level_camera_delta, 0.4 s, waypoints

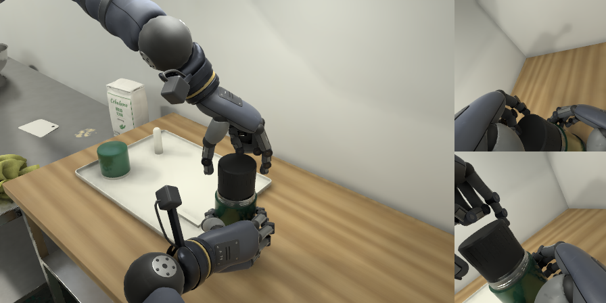R 21 430 480, 0 39 92, 100 -5 2, 65, tips 21 9 125, 23 89 125, 5 88 125, -12 84 121, -28 84 109. L 23 329 487, -1 100 0, -100 0 -5, 51, tips 15 -2 124, 15 -92 125, 6 -44 74, -10 -40 66, -22 -39 60. Base. Camera 533, 1 52 85, 100 -2 0

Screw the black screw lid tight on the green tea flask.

R500506500499500501485t499552483i498469496m500482497r500493499l500500500 L502500501500411499500t500500500i500500500m500500499r500500499l500500500 B500500500
